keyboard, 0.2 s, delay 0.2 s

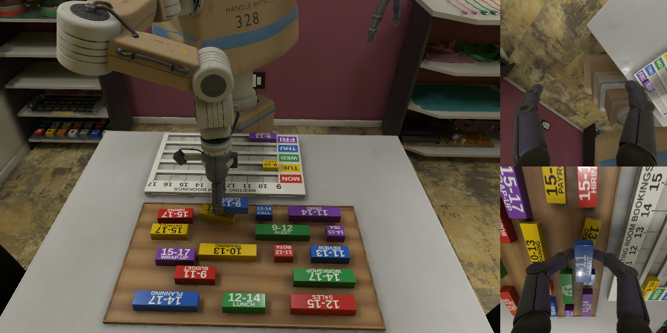R -63 590 609, 0 100 2, 3 -2 100, 24, tips 0 -20 146, 0 21 146. L 374 369 1067, 0 100 0, -67 0 -75, 126, tips 0 75 146, 0 -74 147. Base. Camera 661, 0 63 78, 100 0 0

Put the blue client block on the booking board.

R> d17 r1 w47 i1 x15 thumb 0 1 -1 index 0 -1 -1
